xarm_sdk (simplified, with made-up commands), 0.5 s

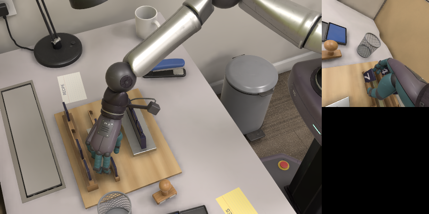R 644 -55 66, 2 -1 -100, 62 78 0, 51, tips 15 14 125, 24 80 126, 6 80 126, -10 40 66, -21 39 60. Base. Camera 674 536 1006, -17 -60 -78, -96 27 1
arm.set_servo_cartesian([644.1, -55.3, 65.6, 179.9, 1.5, 141.7])
arm.set_gripper_position(450)
arm.move_thumb(14.9, 13.7, 124.5)
arm.move_index(23.9, 79.6, 125.6)
arm.move_middle(6.3, 79.6, 125.6)
arm.move_ring(-10.2, 40.0, 66.0)
arm.move_little(-21.3, 38.9, 59.5)
base.move(0.0, 0.0, 0.0)

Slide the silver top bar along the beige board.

arm.set_servo_cartesian([647.8, -83.2, 33.4, 179.9, 1.5, 141.7])
arm.set_gripper_position(451)
arm.move_thumb(15.1, 13.3, 124.4)
arm.move_index(23.9, 79.7, 125.6)
arm.move_ring(-10.3, 40.0, 65.8)
arm.move_little(-21.0, 38.8, 59.6)
base.move(-0.1, 0.0, 0.0)
